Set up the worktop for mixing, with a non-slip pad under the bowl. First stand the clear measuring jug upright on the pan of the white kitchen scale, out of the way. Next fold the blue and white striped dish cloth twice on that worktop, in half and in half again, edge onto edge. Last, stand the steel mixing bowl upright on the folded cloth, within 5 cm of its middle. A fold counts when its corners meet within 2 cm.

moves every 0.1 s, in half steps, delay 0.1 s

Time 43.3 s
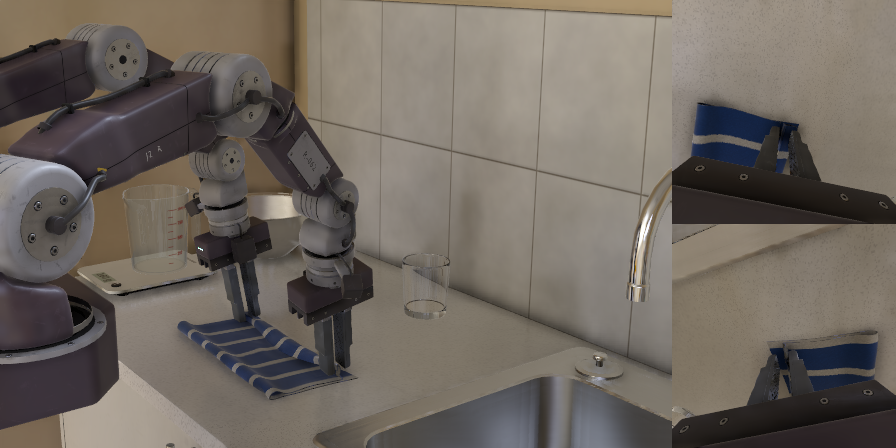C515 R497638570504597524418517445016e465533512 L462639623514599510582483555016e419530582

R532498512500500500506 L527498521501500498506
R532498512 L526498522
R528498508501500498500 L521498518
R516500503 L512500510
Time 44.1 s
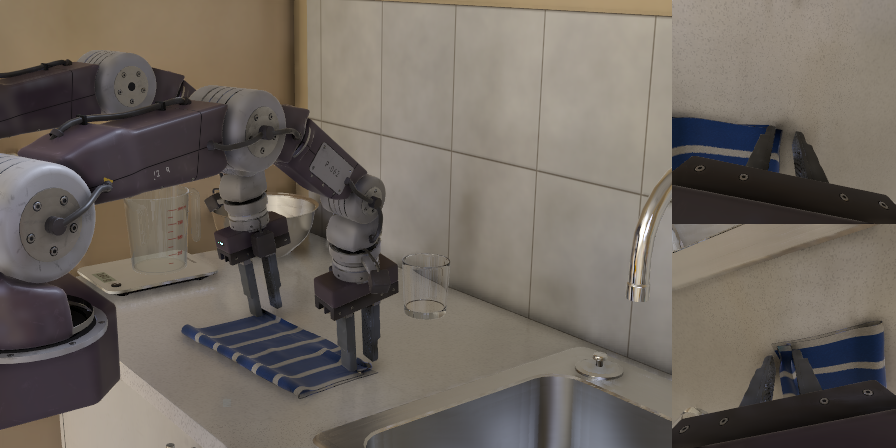C515 R506637574505597524418517445027e468541512 L469637630515598510582482555027e421537583

R498454496 L498452496
R500474497 L498474496
hold
hold
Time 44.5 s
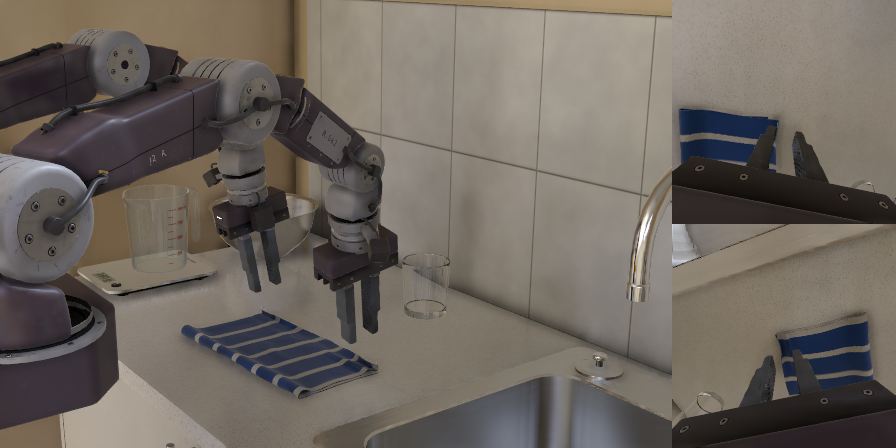C515 R506627574505597524418518446027e467534511 L469628629515598510582482555027e419531582

hold
hold
hold
hold
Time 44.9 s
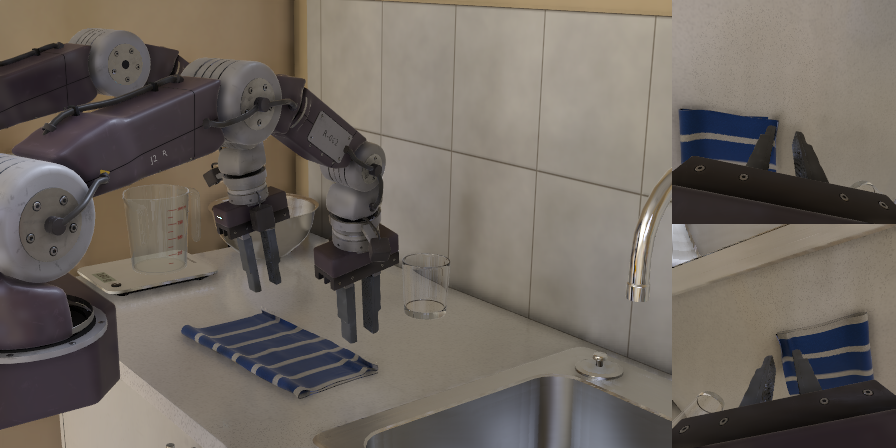C515 R506627574505597524418518445027e468534511 L469628629514598510582483555027e419531582

R497498495 L498496496
hold
hold
hold
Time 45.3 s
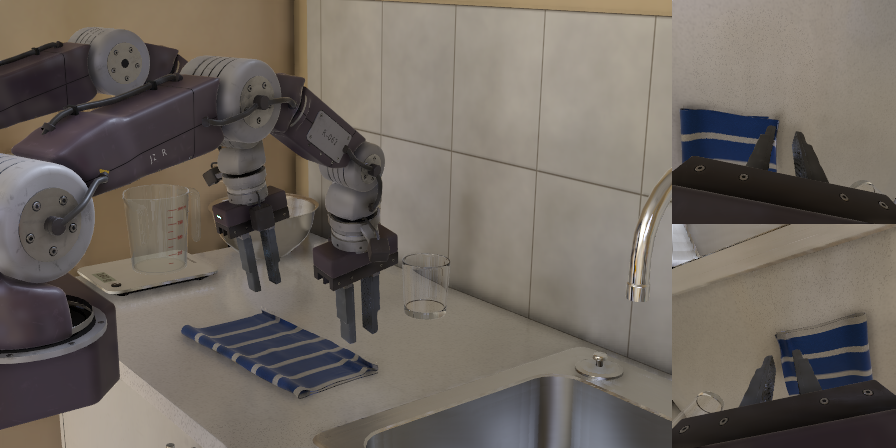C515 R506627574505597524418518445027e467534511 L469628629514598510582483555027e419531582

L501508496500498500500
L504520493500494500495
R498498499 L508534491500490500500
L512542489500488500500
L509538492501490498500
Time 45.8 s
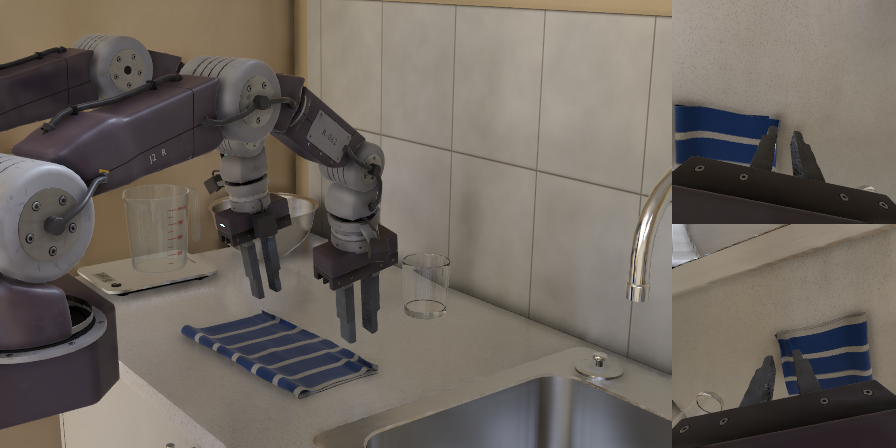C515 R506627574505597524418518445027e467534511 L470632628514599510580483558022e421534582

L504528493501494498500
L500518494
L498512496500500500491
L497506495
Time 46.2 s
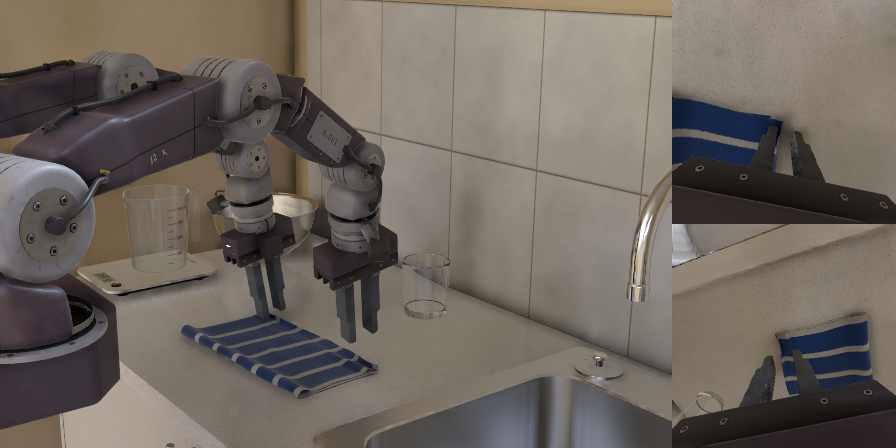C515 R506627574505597524418518445027e467534511 L471639628514598511577482562022e422539582

L494502492500500500478
L491500492
L492500493
hold
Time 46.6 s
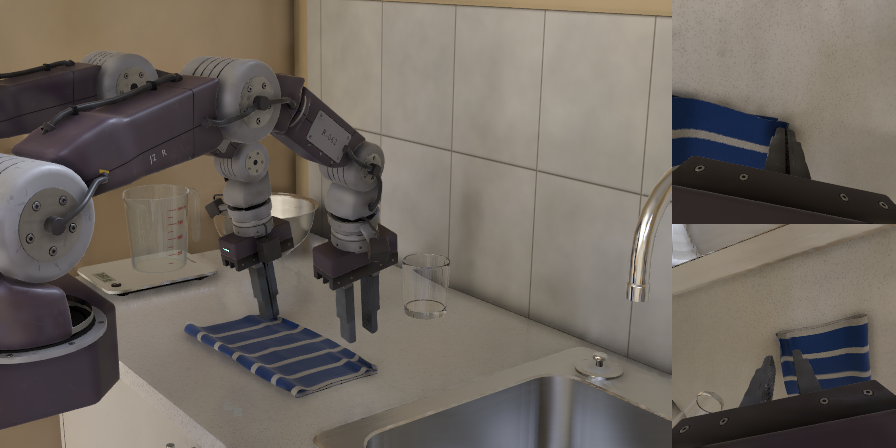C515 R506627574505597524418518445027e467534511 L470640627514598511577483562001e422538581

L497498495
L495488490
L492472485
L487448473
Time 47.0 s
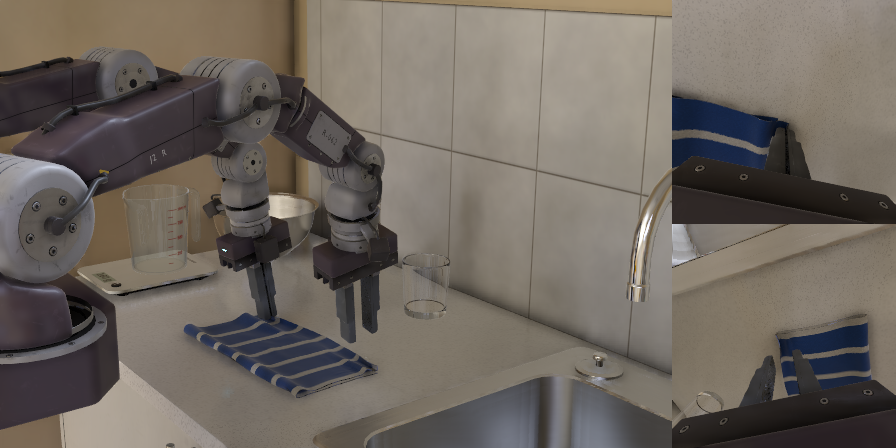C515 R506627574505597524418518445027e467534511 L470639626514598511577483562001e422536581

L481430460
L478428446
L474434438
L472442431
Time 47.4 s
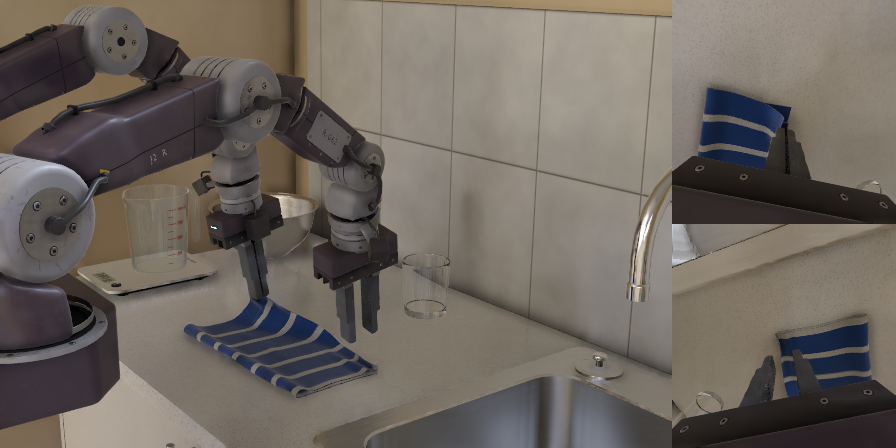C515 R506627574505597524418517445027e467534511 L466627619514598511577482562001e419521576

L472448428
L470456424
L466466420
L461476416
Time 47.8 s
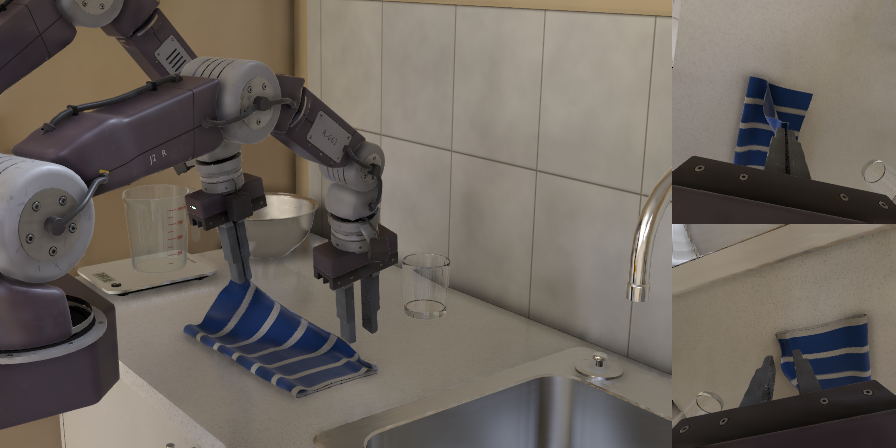C515 R506627574505597524418517445027e467534511 L461616604514598512577482562001e414505567

L461482419
L468486433
L476492451
L487496473
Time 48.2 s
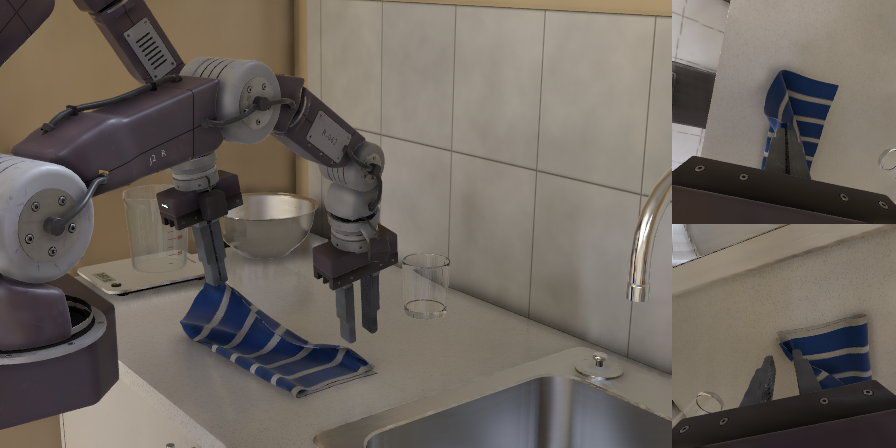C515 R506627574505597524418518445027e467534511 L453612589514598512577482562001e410496558

hold
hold
hold
hold
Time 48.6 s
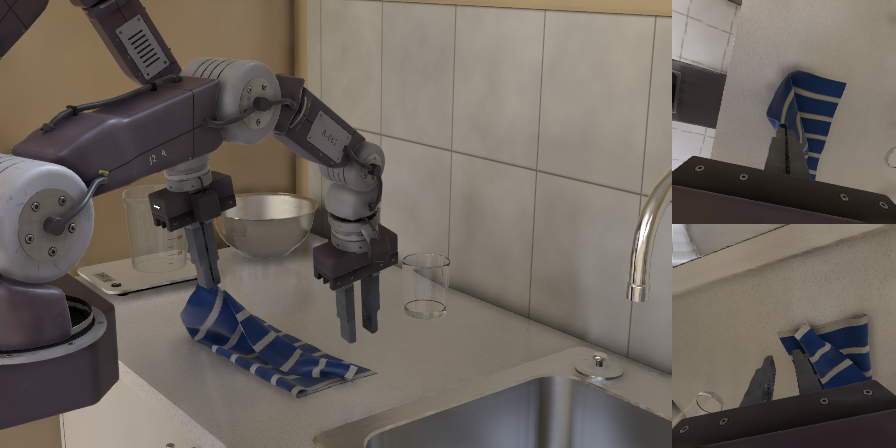C515 R506627574505597524418518445027e467534511 L452612585514598511577483562001e409495556

hold
hold
L497498500
L497494513
L497488531
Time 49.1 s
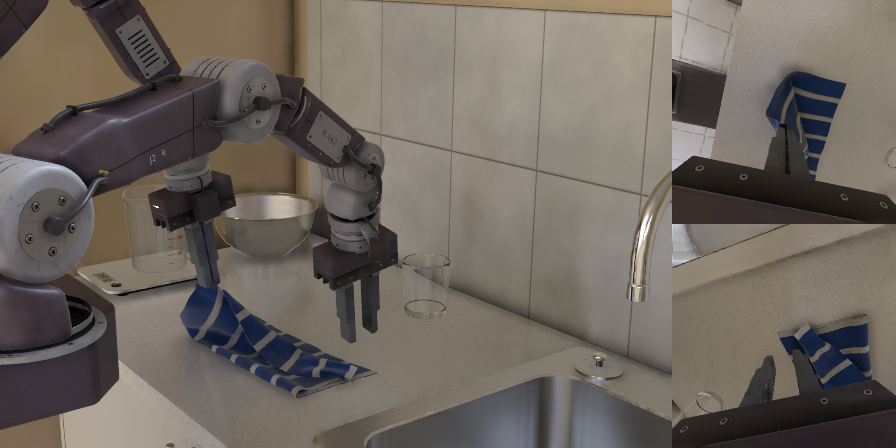C515 R506627574505597524418518445027e467534511 L451612586514598511577483562001e409495556

L500488555
L507494572
L517510575
L528524572
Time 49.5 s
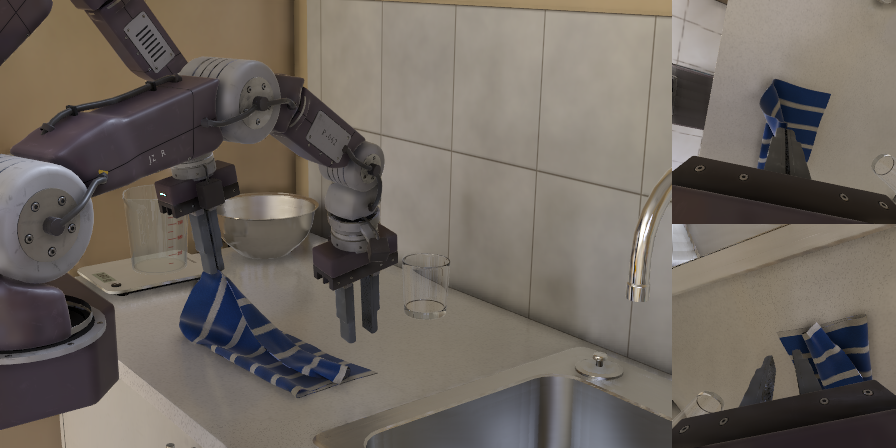C515 R506627574505597524418518445027e467534511 L452611598514599510577483562001e408497561

L535538567
L536544560
L527540545
L519528530
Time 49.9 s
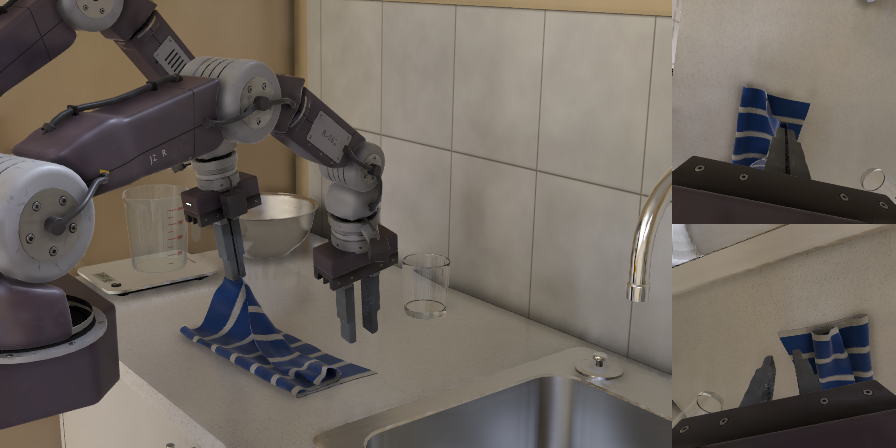C515 R506627574505597524418518445027e467534511 L459619612513599510577484562001e414509571

L510514513
hold
hold
hold
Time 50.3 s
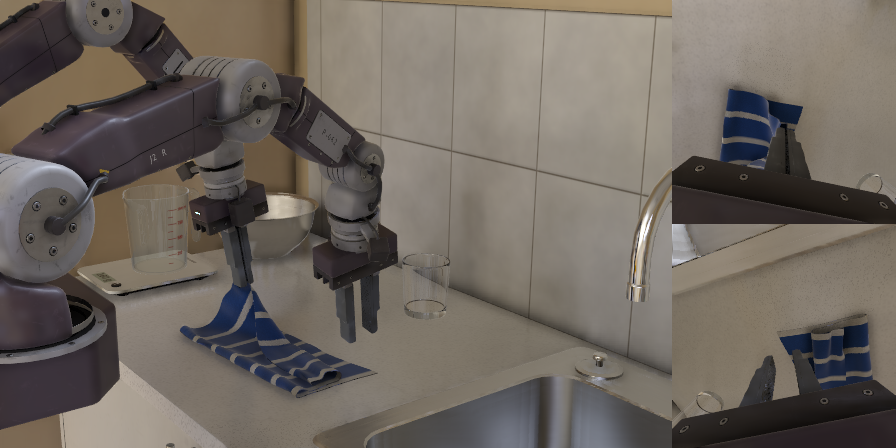C515 R506627574505597524418518445027e467534511 L461622615514598511577483562001e416514574

hold
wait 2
L501500498
hold
hold
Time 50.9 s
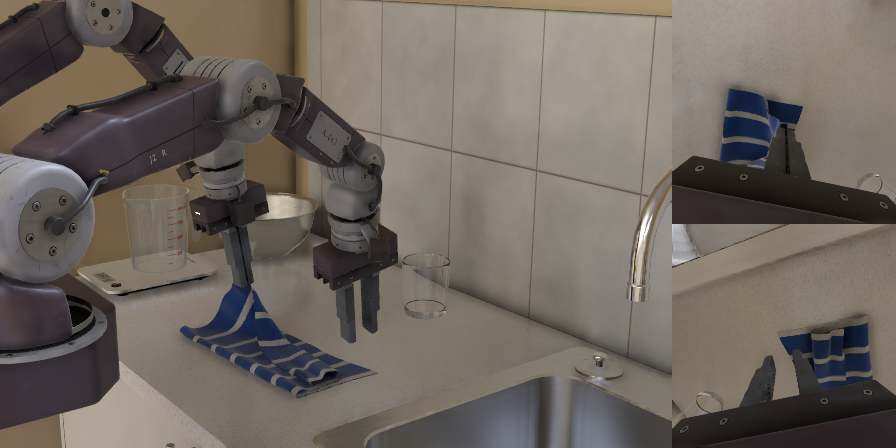C515 R506627574505597524418518445027e467534511 L461622615514598511577483562001e416514574

hold
R484500491500498497507
R465504486498496493524
R439510479496494489500
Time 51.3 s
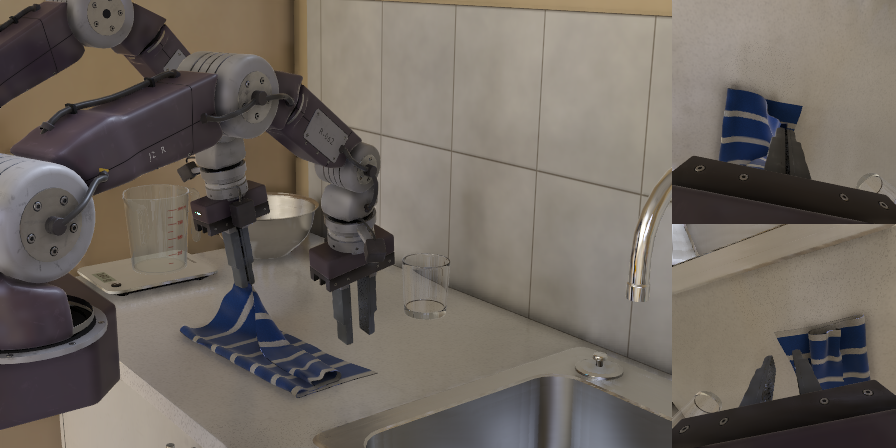C515 R504628573506597524419518445029e467532511 L462622615514599511577483562001e416514574

R424514474495492488513
R431522475495492488500
R450528481495494490500
R475534489
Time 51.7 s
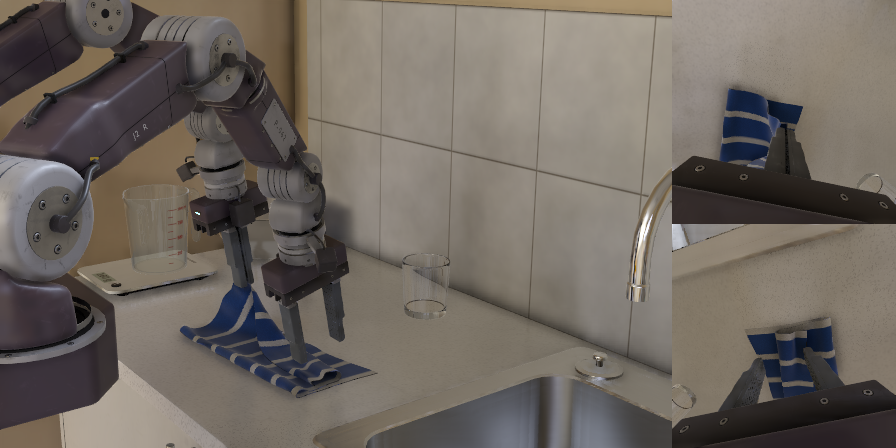C515 R490632569513597521424524440057e458523513 L461622615514598511577483562001e416514574

R493532496
R509520505503498500500
R521504515504498498496
R530496520507500498500
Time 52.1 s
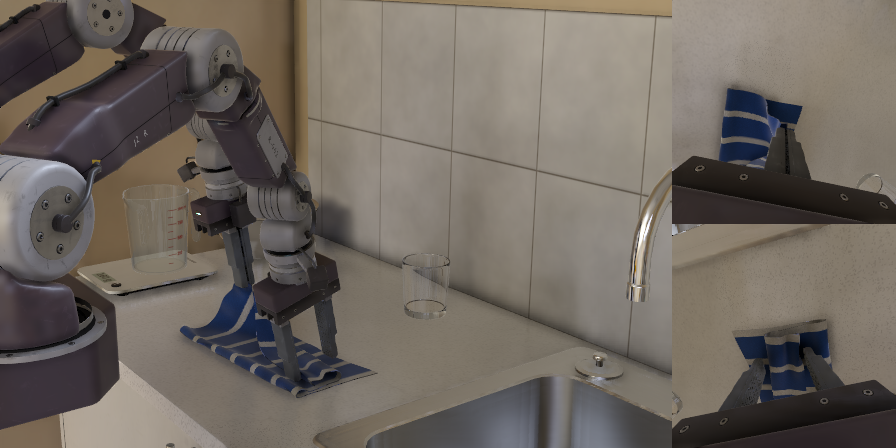C515 R490637569514597521425525439057e457526515 L462622615514598511577483562001e416514574

R534496524507500498493
R539496528508498499500
R541494532510498498497
R542494534510498498500 L500498497
